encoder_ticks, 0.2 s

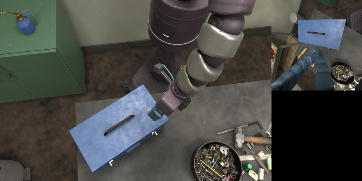R joints -34 11 -3 26 -28 12 -27, 549 224 384, 38 -17 -91, -92 3 -39, 0. Torso joints 334. Camera 729 275 1134, -27 -20 -94, -61 79 1
1664,2170,2016,2340,1726,2186,1738,0,334

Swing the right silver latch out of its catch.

1654,2184,1968,2349,1661,2159,1663,0,334
